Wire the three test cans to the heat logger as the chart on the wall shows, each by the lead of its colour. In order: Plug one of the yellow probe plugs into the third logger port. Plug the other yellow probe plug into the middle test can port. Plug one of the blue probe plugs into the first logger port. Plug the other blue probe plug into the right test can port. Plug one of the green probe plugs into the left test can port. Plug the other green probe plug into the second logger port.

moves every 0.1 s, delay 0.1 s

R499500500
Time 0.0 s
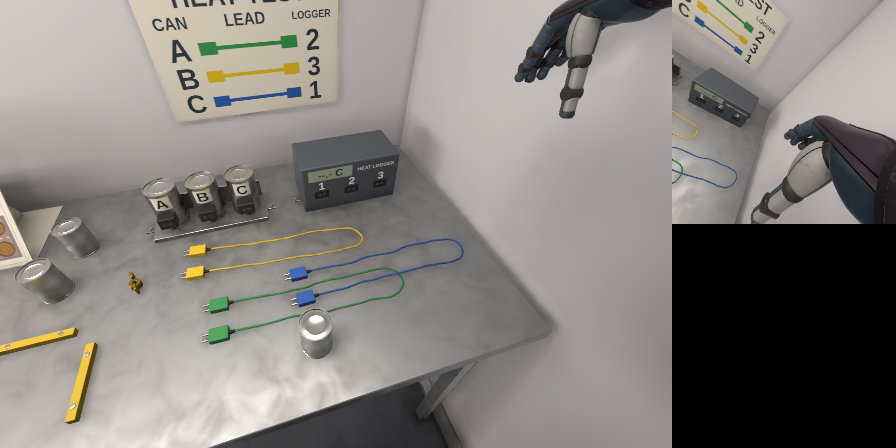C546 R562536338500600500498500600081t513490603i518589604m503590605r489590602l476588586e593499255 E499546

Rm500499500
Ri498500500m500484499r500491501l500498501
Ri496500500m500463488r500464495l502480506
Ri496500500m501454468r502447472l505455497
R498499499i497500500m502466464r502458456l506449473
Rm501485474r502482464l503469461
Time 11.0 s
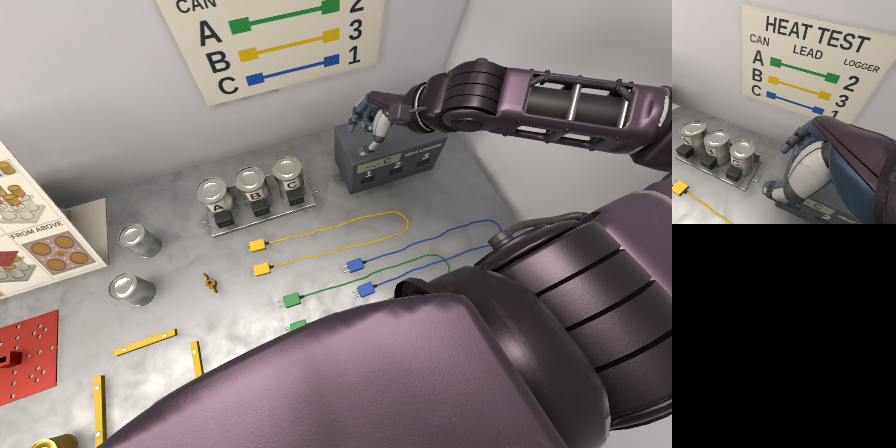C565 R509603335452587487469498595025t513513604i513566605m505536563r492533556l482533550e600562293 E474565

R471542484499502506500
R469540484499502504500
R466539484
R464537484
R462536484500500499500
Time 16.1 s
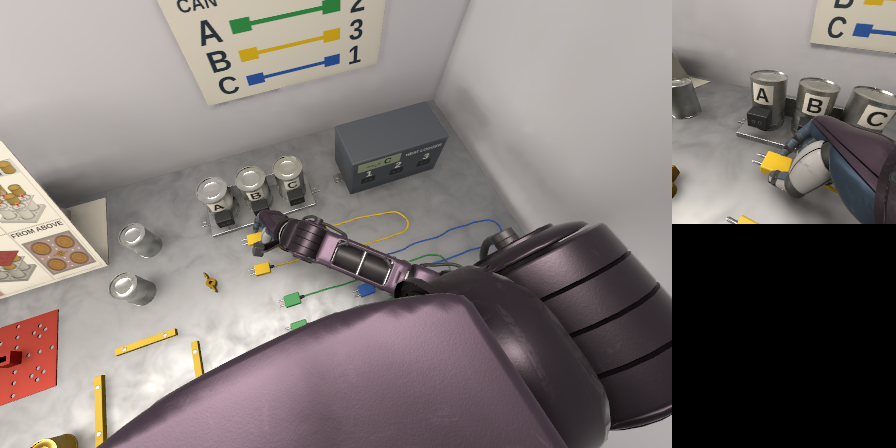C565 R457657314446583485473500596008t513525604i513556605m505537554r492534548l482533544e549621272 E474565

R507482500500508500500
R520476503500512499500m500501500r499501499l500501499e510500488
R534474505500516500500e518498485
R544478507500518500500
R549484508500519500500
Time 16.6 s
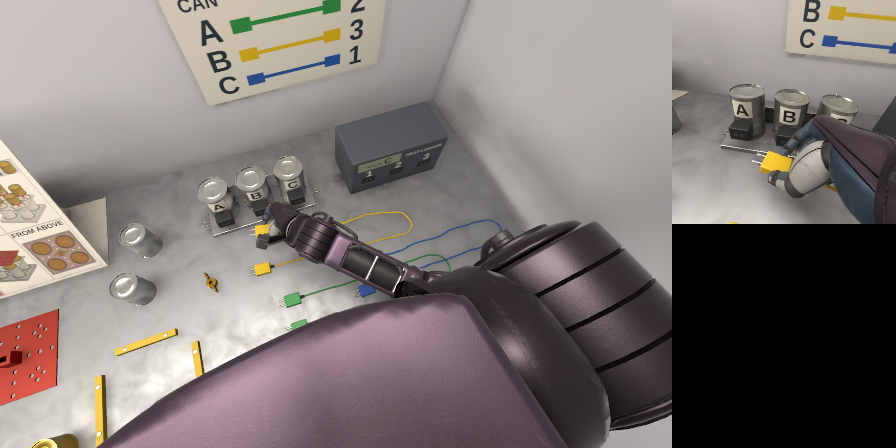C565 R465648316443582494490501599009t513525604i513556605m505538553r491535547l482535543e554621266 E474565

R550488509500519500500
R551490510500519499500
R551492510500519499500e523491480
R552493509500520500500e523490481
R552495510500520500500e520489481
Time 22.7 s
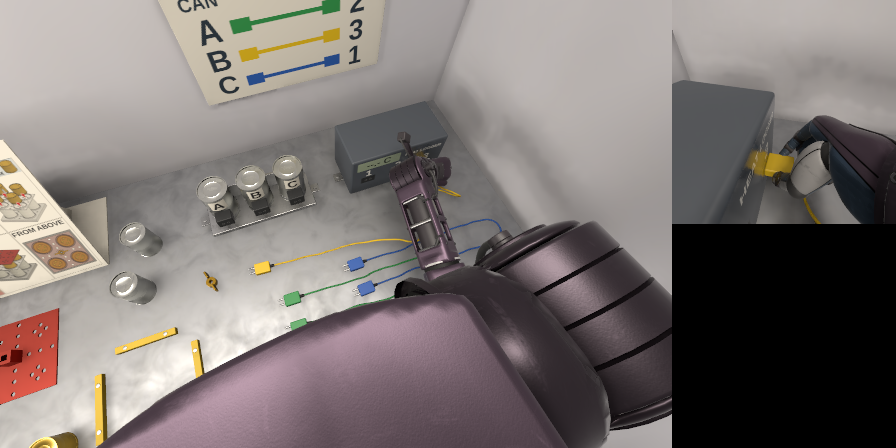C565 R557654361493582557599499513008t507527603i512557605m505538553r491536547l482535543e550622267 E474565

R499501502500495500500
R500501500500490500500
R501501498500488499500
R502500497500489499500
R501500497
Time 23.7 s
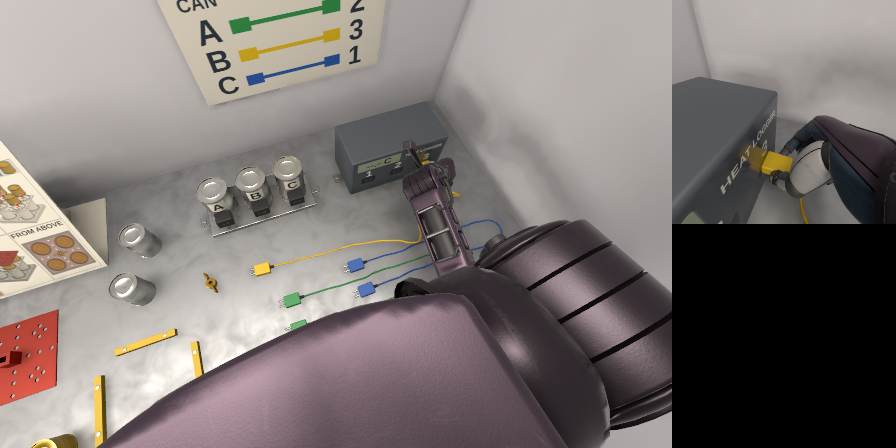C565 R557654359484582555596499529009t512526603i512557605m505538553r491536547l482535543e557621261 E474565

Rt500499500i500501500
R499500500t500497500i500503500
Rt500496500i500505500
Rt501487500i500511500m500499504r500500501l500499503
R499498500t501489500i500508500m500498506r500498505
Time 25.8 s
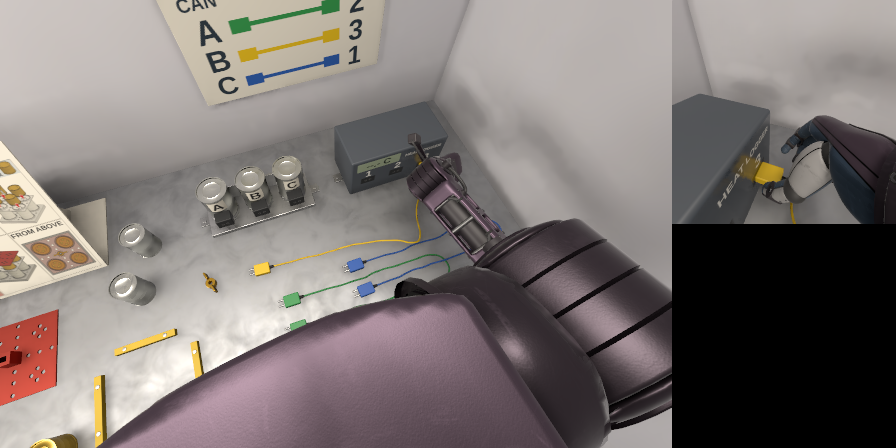C565 R558647357484582555596499529026t513512605i512566605m505536562r492534555l481534549e577610268 E474565

Re523474523
hold
hold
R499499499
hold
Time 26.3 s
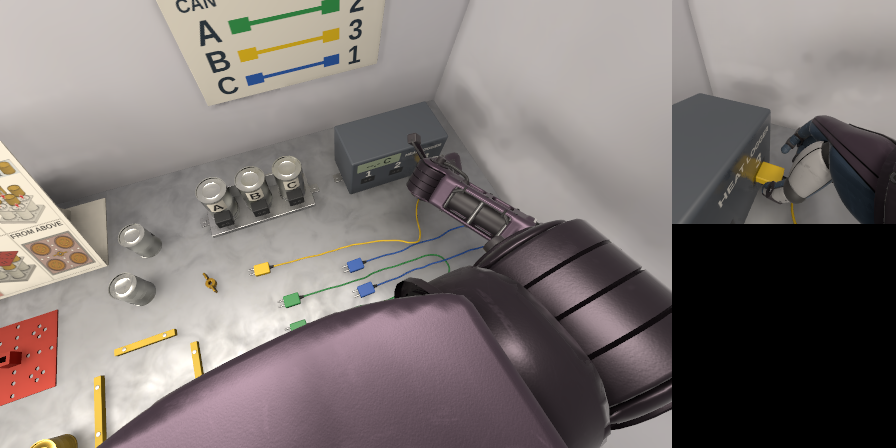C565 R558647357484582555596499529026t513512605i512566605m505536562r492534555l481534549e586601276 E474565

hold
R508496503e508491502
R519491506e515484503
R531484510e521476502
R539478512e524470502
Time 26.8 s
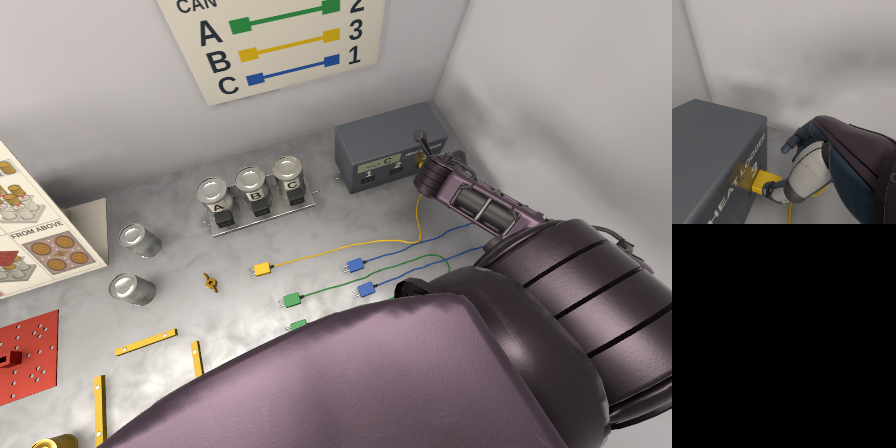C565 R562646358484582555596499529026t513512605i512566605m505536562r492534555l481534549e589598276 E474565

R541470513e526463503
R537464513
R533459513
R530456513
R527455512
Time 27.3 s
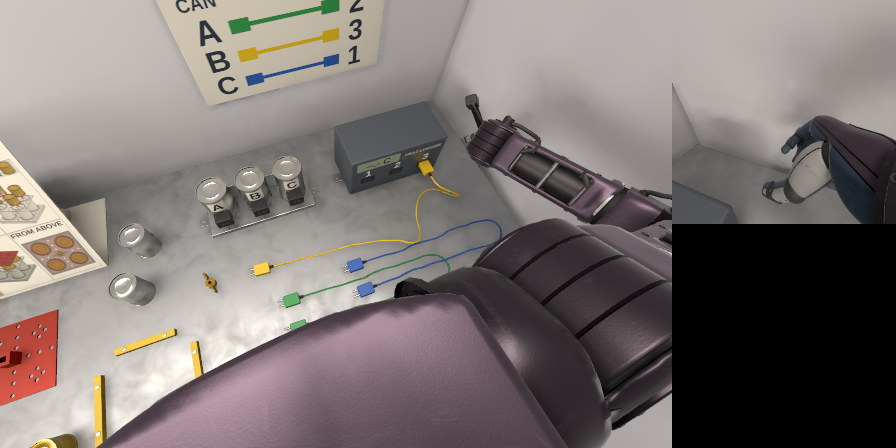C565 R582630365484582555596500529026t512512605i512566605m505536562r492534555l481534549e601580278 E474565

R525458510e509479497
R521466508e506486497
R517476507e503493498
R511487504e501497500
Ri500508500
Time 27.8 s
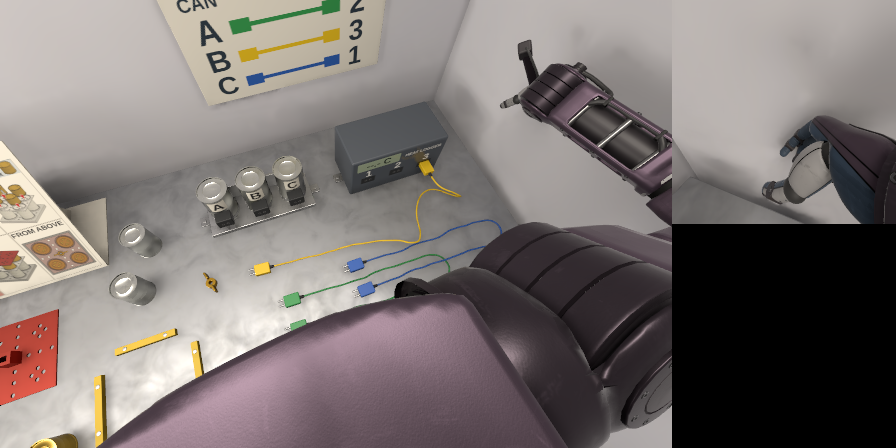C565 R594611370483582554596500530022t512512605i512559605m505536562r492534555l481534549e606570277 E474565

Ri500512500
Ri500514500
Ri500517500
Ri500518500
Ri501520500
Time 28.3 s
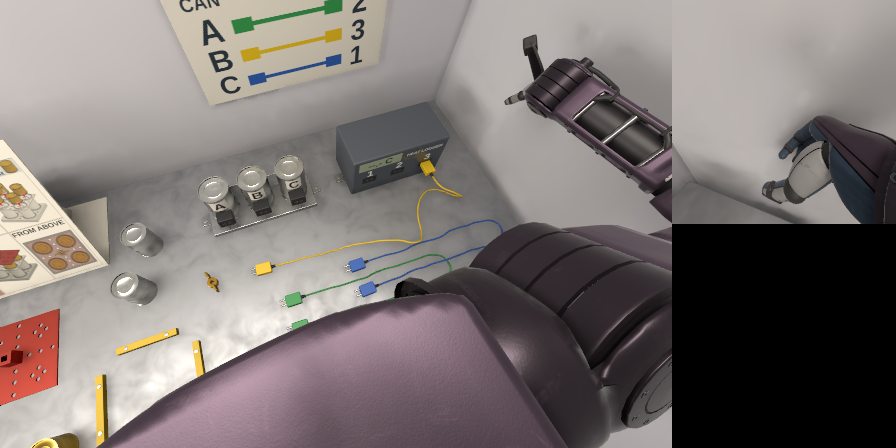C565 R595610370484582555596499529022t513513605i513557605m505536562r492534555l481534549e607570277 E474565

R507499502i501521499
Ri501522498
Ri501522498
Ri501523498
Ri501523497
Ri501523497
Ri501523496
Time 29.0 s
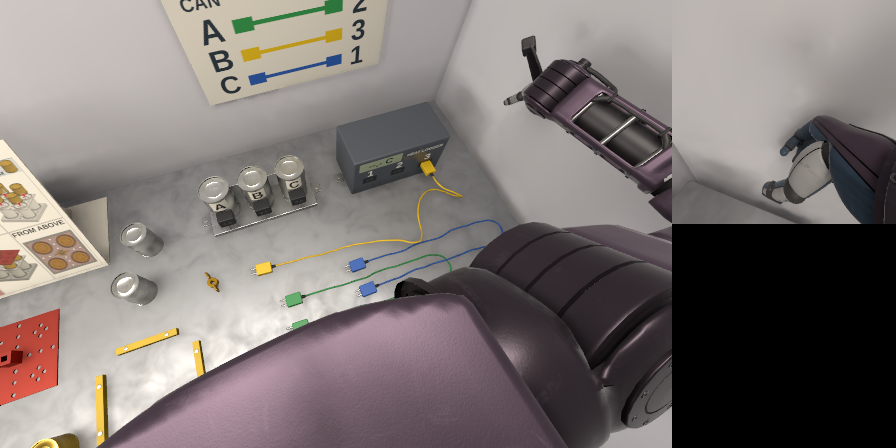C565 R595610370484582555596499529024t513513605i513562606m505536562r492534555l481534549e607570277 E474565

Ri502523496
R504499499500499500500i502523496
R496500495500498500500i502524497
R486502491498494500500
R478503487497488500500
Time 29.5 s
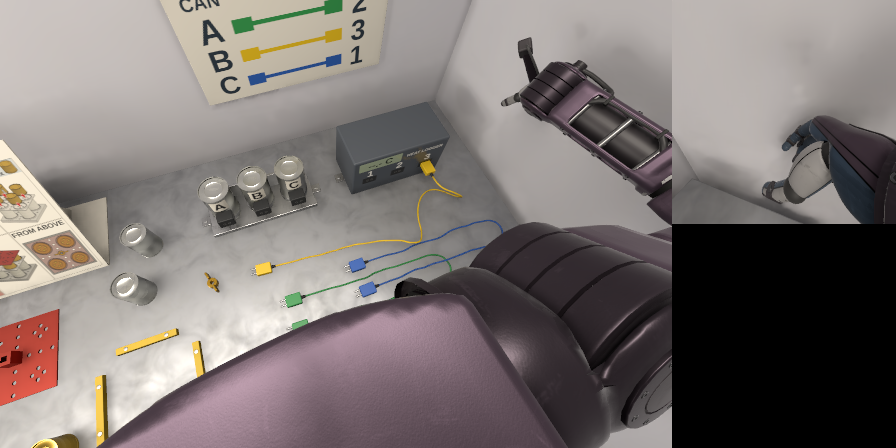C565 R593610369484582555595498530030t513512605i514574604m505536562r492534555l481534549e607570276 E474565

R469505484496483499500i500503499e503499491
R465505483496481498500i498486503e503497492
R464505484496481498500i498482503e503497493
R466506485496481498500i499485502e502497496
R467507485496481497500
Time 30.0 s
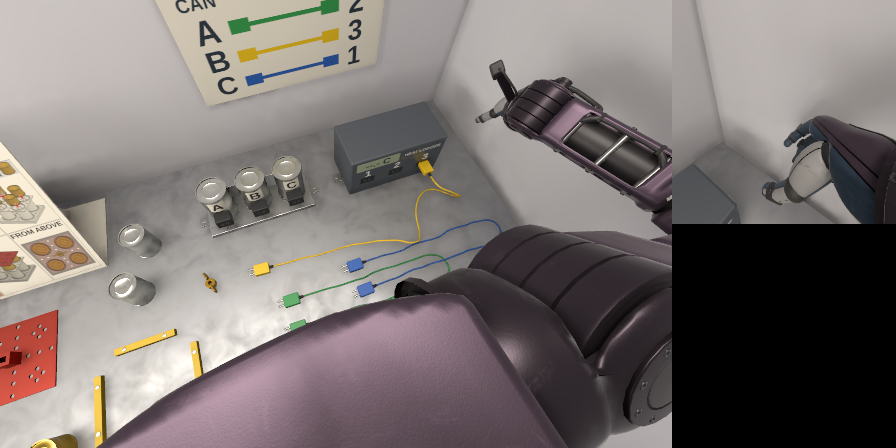C565 R577613361473586544584499555030t513512605i513574605m505536562r492534555l481534549e606570273 E474565

R468507485496481497500i500497500
R467507485496482497500
R468506485497482497500e499504499
R473505487498485497500
R479504490498489498500
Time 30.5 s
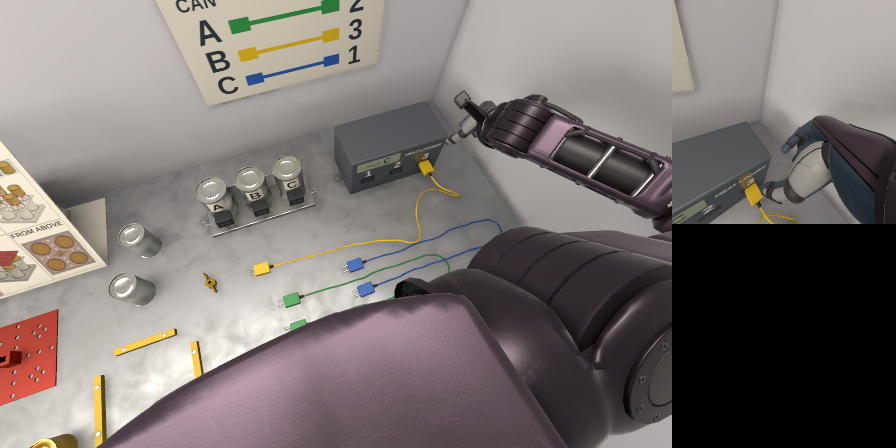C565 R560616353466590527561499580026t512513605i513566605m505536562r492534555l481534549e607569273 E474565

R487502494499493499500
hold
hold
R499500500
hold
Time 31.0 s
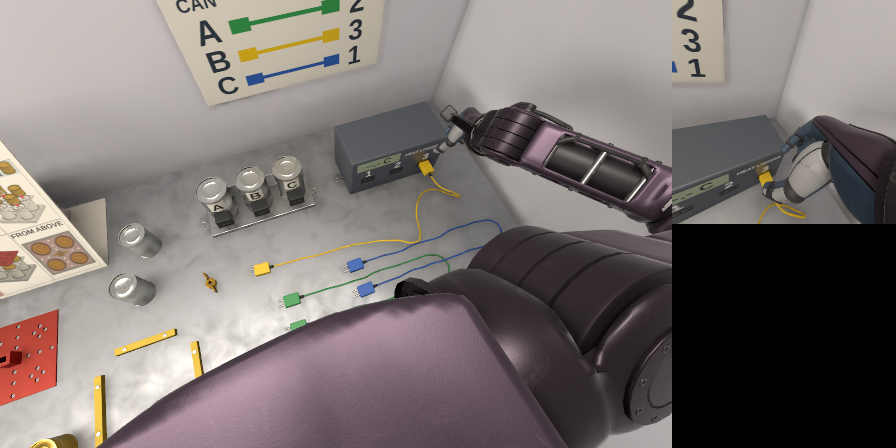C565 R554618350465591522551499586026t512513605i513566605m505536562r492534555l481534549e606569273 E474565

R497501499499498499500
R494503498498496498500e499503501
R492505497498493497500e498505501
R489507497497491497500e497508502
R485508496497488496500e496510503
R481509495496484495500e494512505
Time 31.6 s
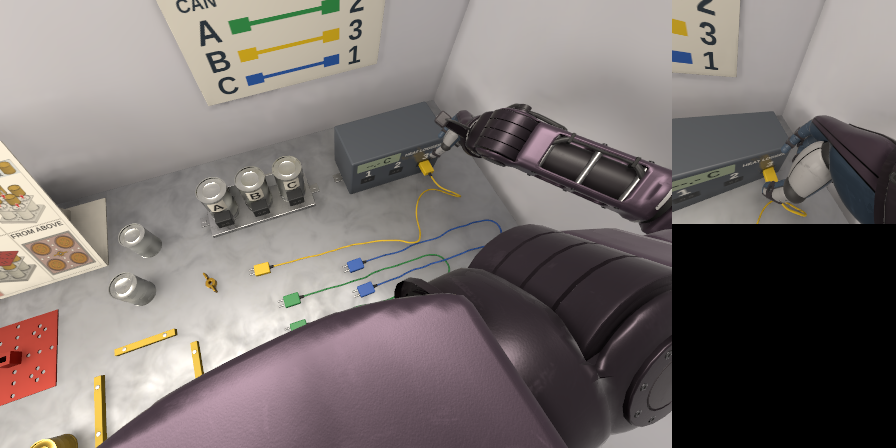C565 R552620349466593516543500590026t512513605i513566605m505536562r492534555l481534549e606571274 E474565

R478510494496481494500e494513505
R474510493497478494500e492514507
R470510492497475494500e490515509
R466509491498471494500e489516511
R462508490499468494500e487516513
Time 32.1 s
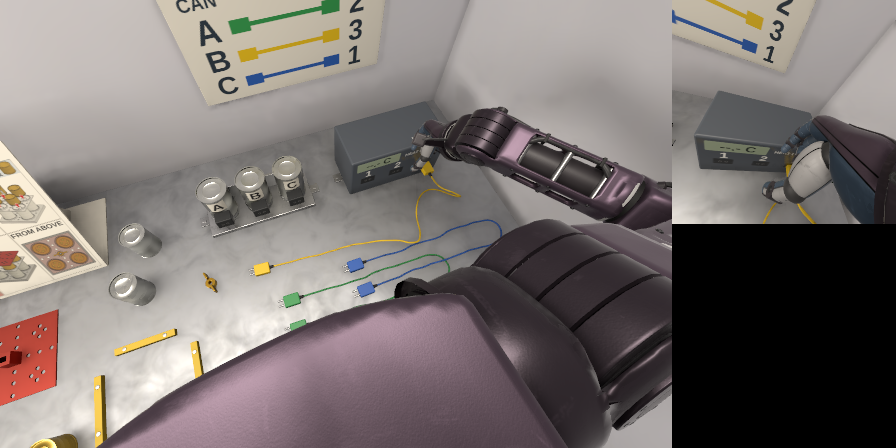C565 R540625345474597499508503600026t512513605i513566605m505536562r492534555l481534549e601578278 E474565

R458507489501465495500e484516516
R453506487502461496500e482515519
R450506483502458497500e480514522
R447504479503455498500e477513524
R445502476504453501500e475512525
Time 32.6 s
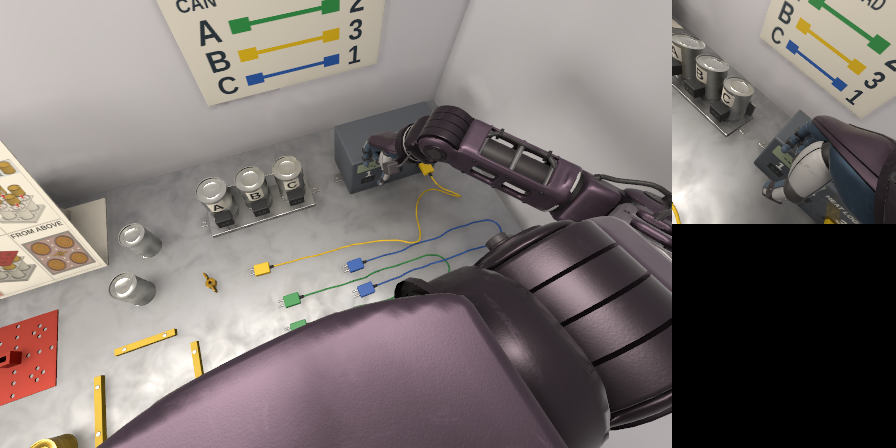C565 R518629338489599488445504584026t512513605i513566605m505536562r492534555l481534549e592587288 E474565

R444500472505451503500e472509527
R444497468506449506500e470506529
R446493466508449508500e468502529
R449490465509449510500e466498530
R453488465510450511500e465493531
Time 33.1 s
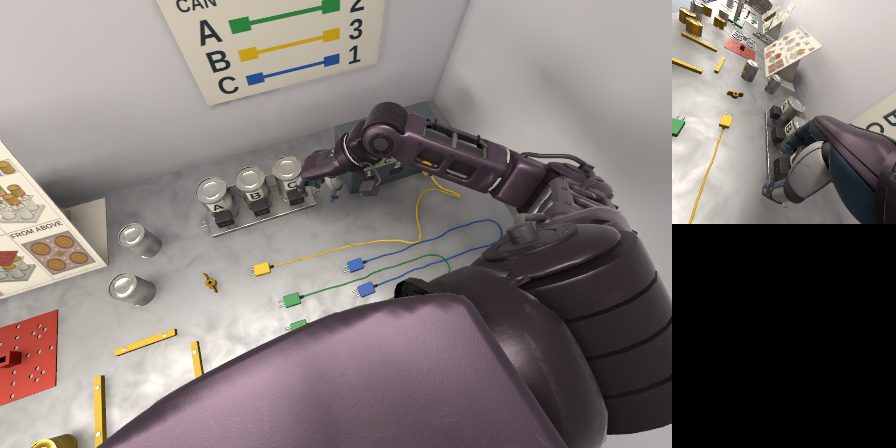C565 R490629324493599492401494509026t512513605i513566605m505536562r492534555l481534549e577591302 E474565

R459488466510451512500e466489531
R466487468511453513500e467484529
R472487471511456514500e467479528
R477487475510459513500e469477525
R482488478509462512500e470475523
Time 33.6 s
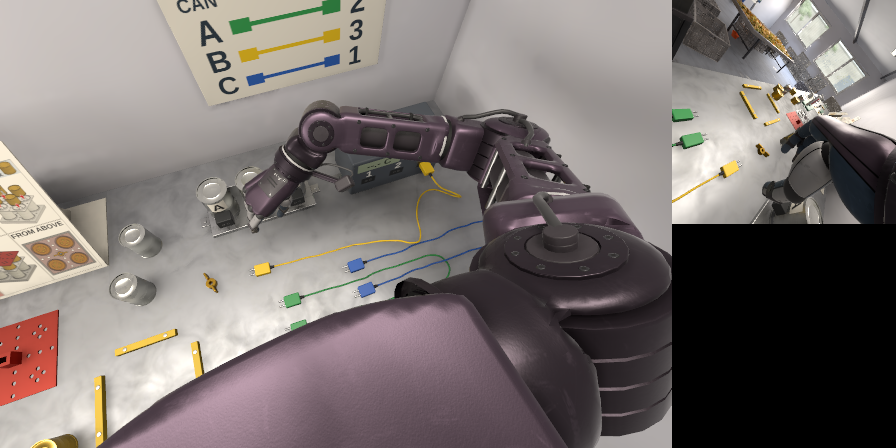C565 R469622307475597499433482428026t512512605i513566605m505536562r492534555l481534549e559585318 E474565

R486490482509465512500e472472520
R490492486508469511500e475471517
R493492490507472510500e477471514
R495493493507475509500e480471512
R496494496506479508500e483474509
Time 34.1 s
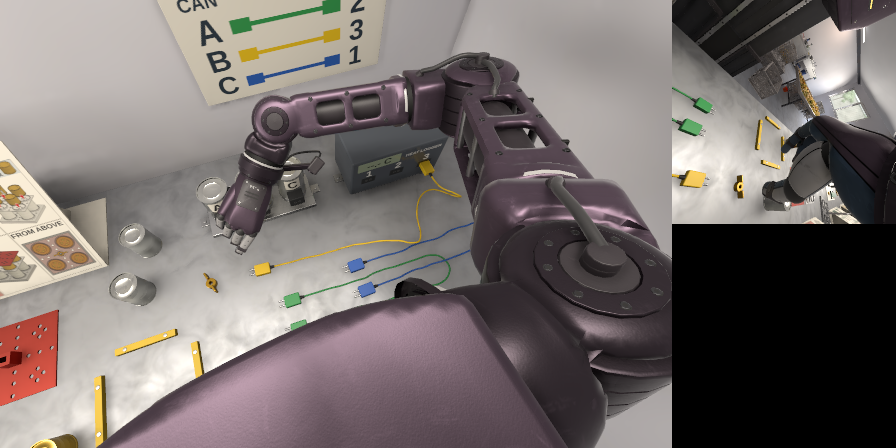C565 R462617299458590493490488401026t512512605i513566605m505536562r492534555l481534549e545570328 E474565

R497495498505483507500e485476507
R499495499504486505500e488478505
R500496500504488504500e490480504
R499497501503491503500e492486502
R499498500502494502500e494491501
